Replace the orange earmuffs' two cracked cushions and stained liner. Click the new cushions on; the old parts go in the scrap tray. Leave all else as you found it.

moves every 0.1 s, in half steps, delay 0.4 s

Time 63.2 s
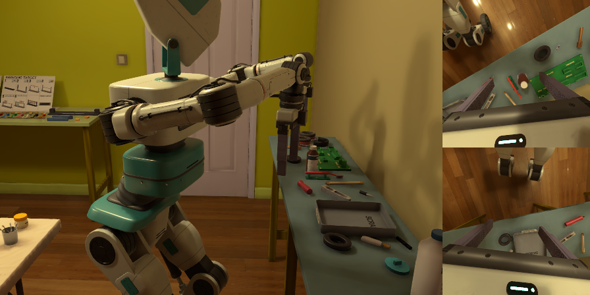C517 R546605534500600500539500592128e497548478 L575608652500600500539500592128e516562693

hold
B500500502
B500500506
B500500512
B500500518
B500500525
L499500502 B500500531
B500500536
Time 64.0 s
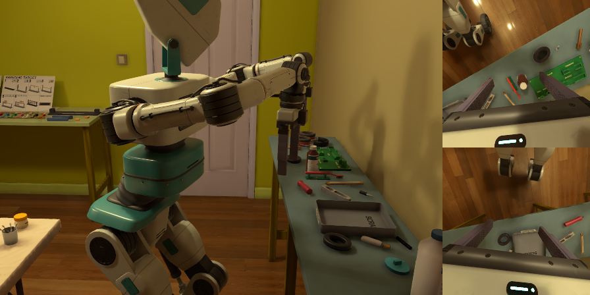C517 R546605535500600500538500593128e497548479 L574608654500600500538500593128e515562694

R501500503 B500500541
B500500547
B500500552
L499500502 B500500557
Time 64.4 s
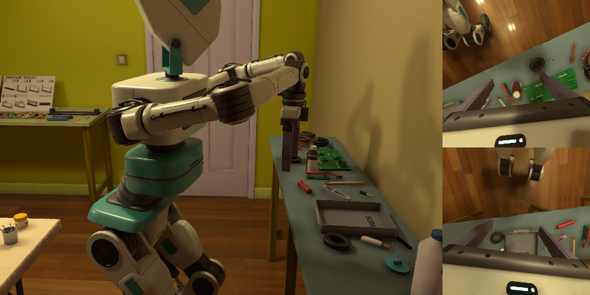C517 R549605543500600500532500595128e504548483 L569608663500600500532500595128e507562699

B500500561
B500500565
B500500569
B500500573
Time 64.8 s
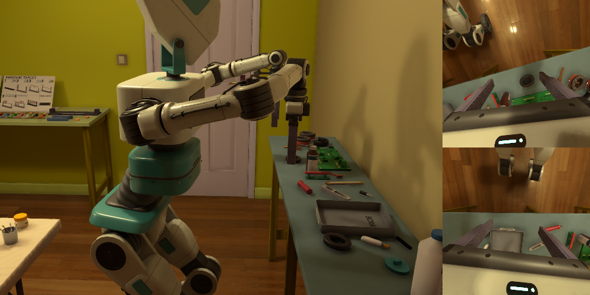C517 R553605560500600500516500599128e517548493 L553608682500600500516500599128e489563707

B500500576
L497500500 B500500578
B500500580
B500500582
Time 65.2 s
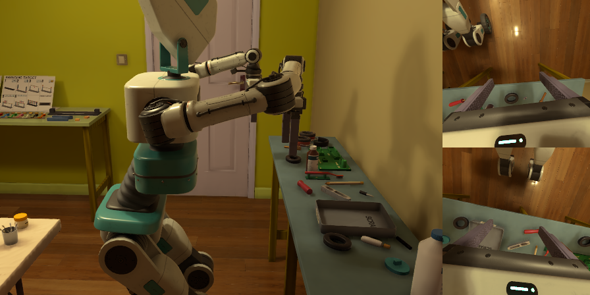C517 R553605583500600500495500600128e532548509 L529608702500600500495500600128e462563713

R498500501 B500500583
B500500584
B500500584
B500500584
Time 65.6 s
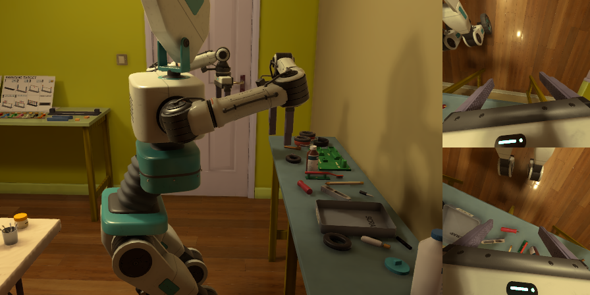C517 R548605609500600500471500596128e545548531 L496608719500600500471500596128e428563713

B500500584
B500500583
B500500581
B500500579
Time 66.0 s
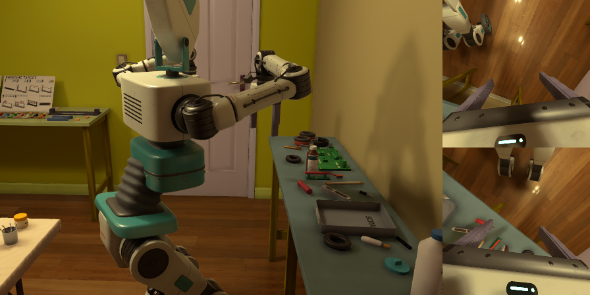C517 R536605635500600500448500585128e553548559 L457608727500600500448500585128e394563705

B500500577
B500500574
B500500571
B500500568
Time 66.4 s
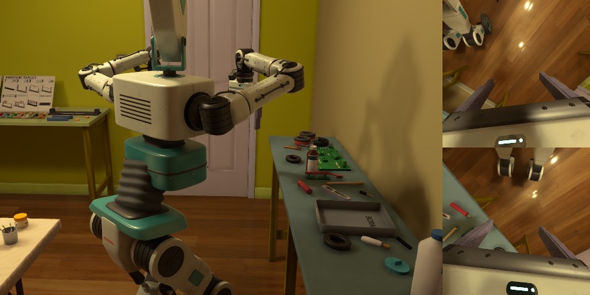C517 R518605656500600500428500570128e553548587 L419608726500600500428500570128e362563688

B500500564
L502500500 B500500560
R502500500 B500500555
B500500550
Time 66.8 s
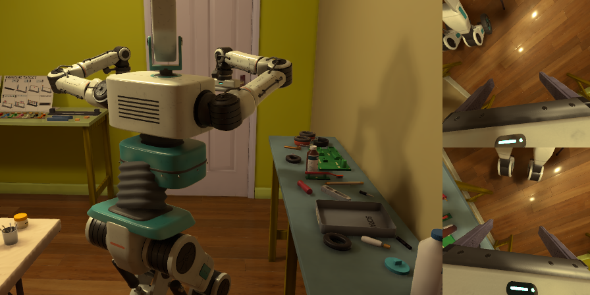C517 R498605671500600500414500552128e548548612 L386608716500600500414500552128e339563667

B500500545
B500500540
B500500535
L502500501 B500500529
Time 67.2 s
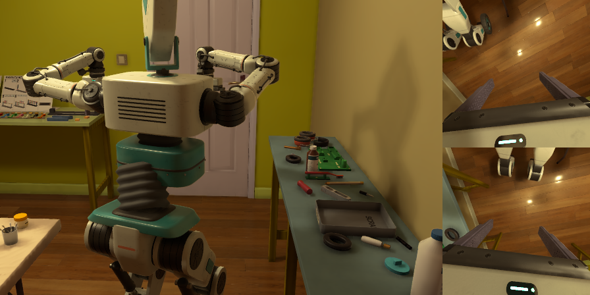C517 R480605679500600500407500536128e539548630 L362608704500600500407500536128e324563646

R503500499 B500500522
B500500516
L501500503 B500500510
B500500505
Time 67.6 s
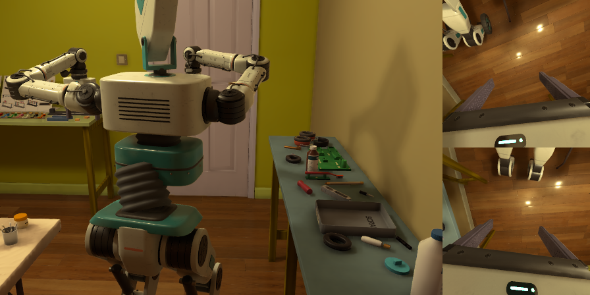C517 R468605683500600500403500524128e532548642 L347608693500600500403500524128e316563630

B504500501
B511500501
B520500502
B528500503
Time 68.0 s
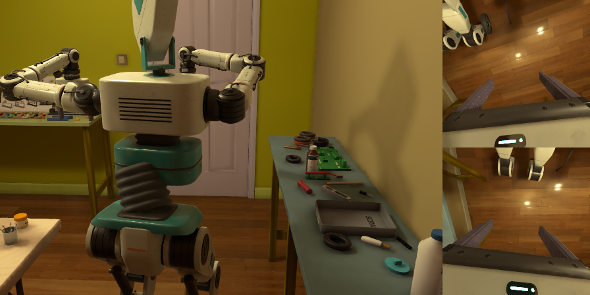C517 R464605684500600500402500520128e528548646 L342608689500600500402500520128e313562624

B536500503
B544500504
B550500505
B556500505
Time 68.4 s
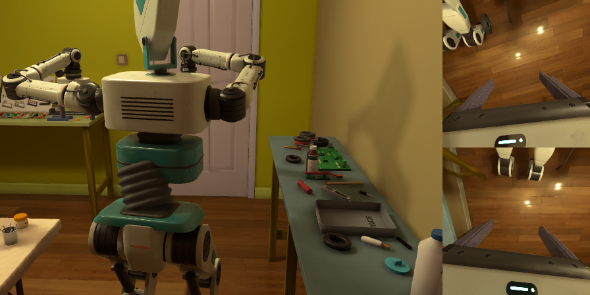C517 R464605689500600500402500520128e529548651 L343608695500600500402500520128e314562627

B560501505
B564501506
B567500507
B569500507
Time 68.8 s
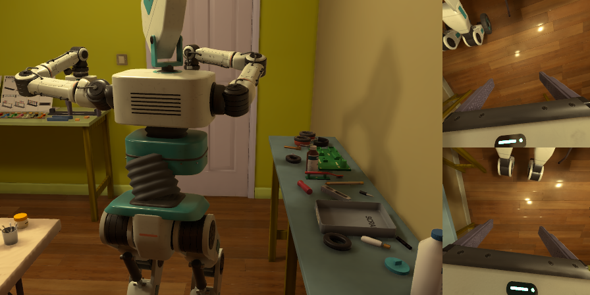C517 R466605706500600500402500519128e532548670 L345608710500600500402500519128e317562644

B569500506
B569501506
B568501506
B566500506
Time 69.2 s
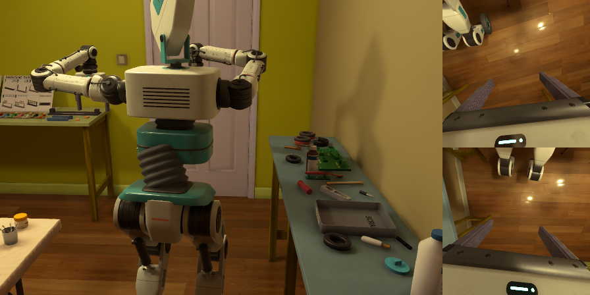C517 R470605738500600500401500517128e535548699 L348608739500600500401500516128e321562669

B562500506
B557500506
B552500505
B546500504
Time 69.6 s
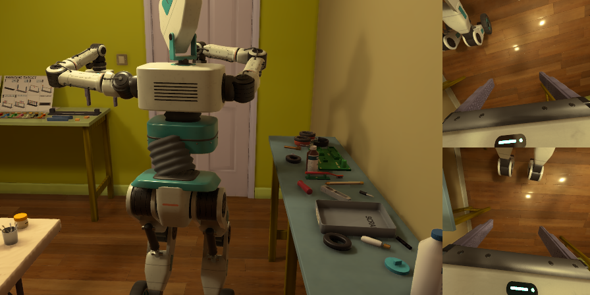C517 R472605768500600500401500515128e539548731 L351608767500600500401500515128e325562697

B539500503
B532500503
B524501502
B515501502
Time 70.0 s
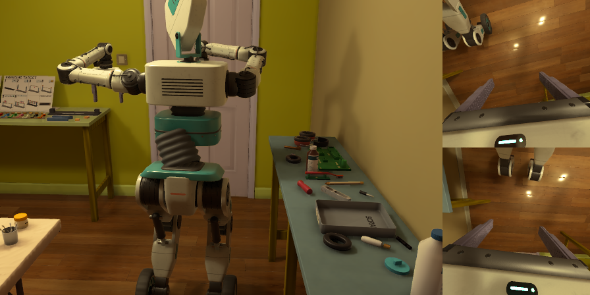C517 R474605793500600500401500513128e541548758 L353608790500600500401500513128e328562720

B506500501
B501499497
B501500490
B502500482
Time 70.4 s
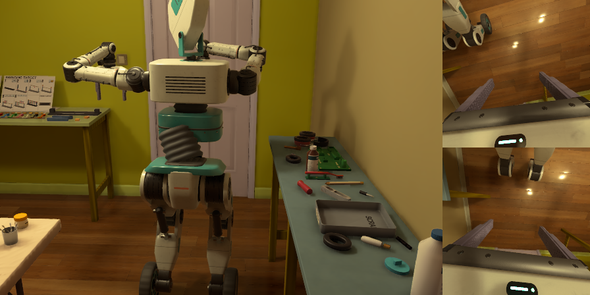C517 R475605805500600500401500512128e542548773 L353608801500600500401500512128e330562733

B503500475
R503500499 L502500501 B504500467
B506500460
L502500501 B506500453
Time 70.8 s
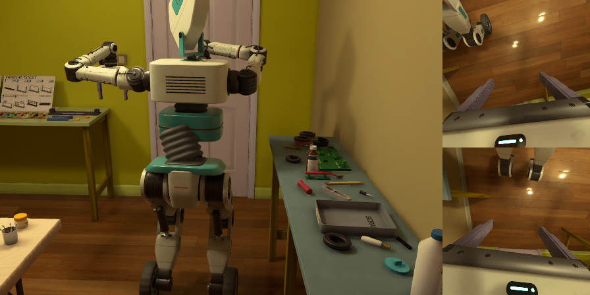C517 R477605806500600500401500514128e543548774 L355608805500600500401500514128e330562736

B507500447
B507499441
L502500501 B508499435
R502500501 B508499431
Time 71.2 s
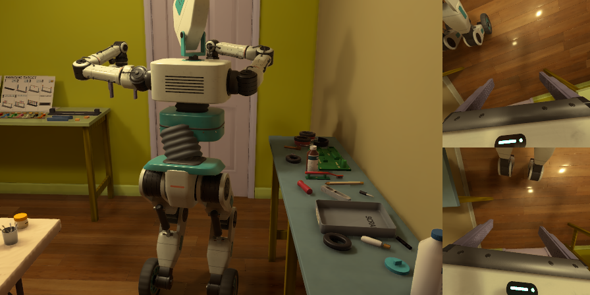C517 R489605806500600500403500525128e551548767 L368608818500600500403500525128e335562751

B508500427
L500500500 B509500424
R500500498 B509499421
B510499419
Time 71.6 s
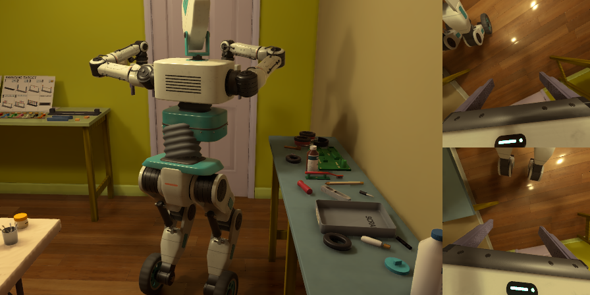C517 R507605803500600500408500540128e563548754 L390608834500600500408500540128e348562776

B510499418
B510499418
B509499418
B509500419
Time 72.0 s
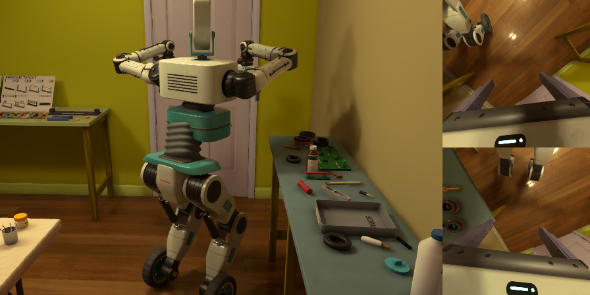C517 R535605793500600500422500562128e574548733 L429608853500600500422500562128e370562804

B509500422
B509499425
B509499428
B508500432
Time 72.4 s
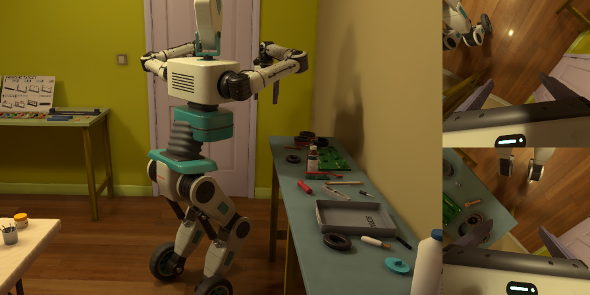C517 R557605776500600500440500580128e581548708 L470608861500600500440500580128e401562829

B507500438
B506499443
B506499449
R500500500 B506500455
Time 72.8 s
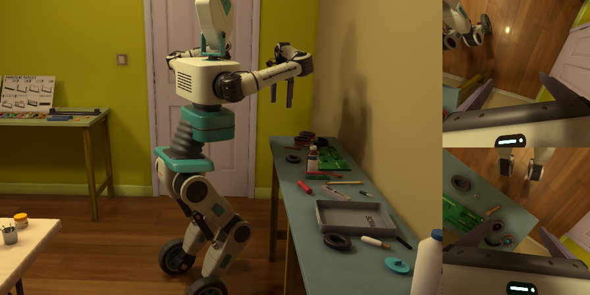C517 R574605756500600500460500592128e581548685 L508608859500600500460500591128e434562843

L498500501 B505500462
R500500503 B503500470
B502500477
L498500501 B502500485
